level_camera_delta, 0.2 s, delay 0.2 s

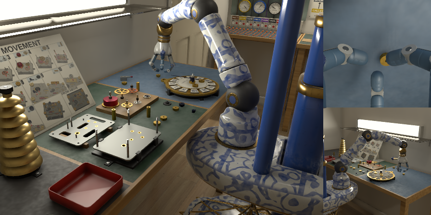R 9 451 1427, -5 100 2, -85 -5 52, 26, tips 0 -21 133, 18 11 132, -18 11 133. Base. Camera 1269, 1 41 91, 100 -2 0

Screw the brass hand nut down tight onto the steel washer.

R484513519502474501500i500500500m500500500 B500500500
